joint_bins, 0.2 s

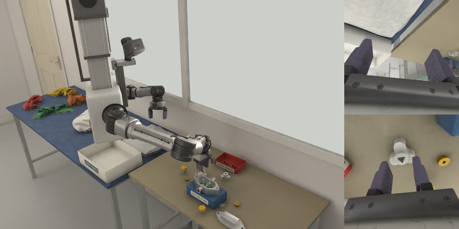R joints 80 47 -108 105 76 -67 -58, 480 -243 66, 0 0 -100, -87 -49 0, 38. L joints 33 57 -39 136 86 -95 117, 326 221 190, -13 -32 -94, 79 -61 9, 94. Torso joints 422. Base. Camera -3 -1705 1173, 19 87 -45, 97 -25 -6

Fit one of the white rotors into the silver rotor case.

129 126 124 126 128 131 128 103 128 128 128 128 128 128 128 255 128 128 128 128
